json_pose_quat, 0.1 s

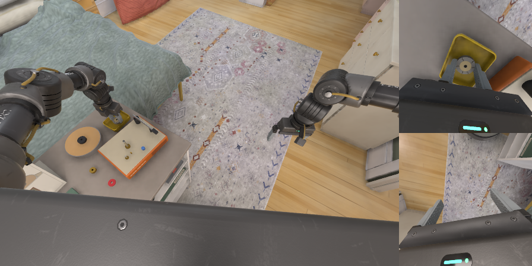R 482 -299 136, 1 -1 -100, 0 100 -1, 110. L 588 488 25, -1 0 -100, -22 -98 0, 40. Base. Camera 117 37 754, 51 2 -86, 8 -100 2
{"right": {"position": [0.482, -0.299, 0.136], "rotation": [0.003, 0.000, 1.000, -0.003], "gripper": 0.110}, "left": {"position": [0.588, 0.488, 0.025], "rotation": [0.001, 0.994, -0.109, -0.003], "gripper": 0.040}, "base": [0.000, 0.000, 0.000]}

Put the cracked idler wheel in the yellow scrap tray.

{"left": {"position": [0.588, 0.488, 0.020], "rotation": [0.000, 0.994, -0.108, -0.003], "gripper": 0.001}}
